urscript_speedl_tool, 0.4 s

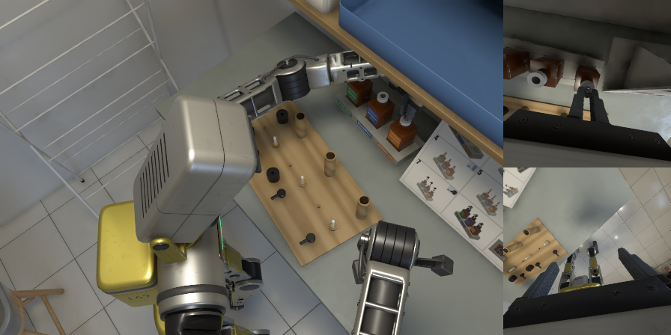R 114 840 202, 0 100 0, 12 0 -99, 110. L 275 1035 689, 4 100 -6, 52 -7 -85, 12. Base. Camera 2049, -11 88 47, 99 13 0

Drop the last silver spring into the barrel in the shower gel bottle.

speedl(in_tool([0.000, 0.000, 0.000, 0.00, 0.00, 0.00]), a=5) # right
rq_move(0) # right
speedl(in_tool([-0.001, 0.007, 0.022, 0.17, 0.00, 0.00]), a=5) # left
rq_move(254) # left
set_base([0.000, 0.000, 0.000])
